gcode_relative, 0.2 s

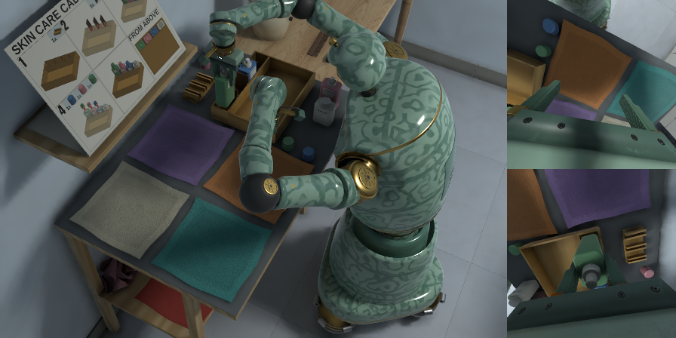R 614 -77 158, 0 0 -100, 98 -18 0, 43. L 406 162 187, 0 0 -100, 0 100 0, 110. Base. Camera 120 1198 1481, 18 -58 -79, -95 -31 1

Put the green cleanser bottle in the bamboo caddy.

T1 G91 G1 X-0.6 Y0.4 Z-4.8 A0.0 B0.0 C0.0 S36.9
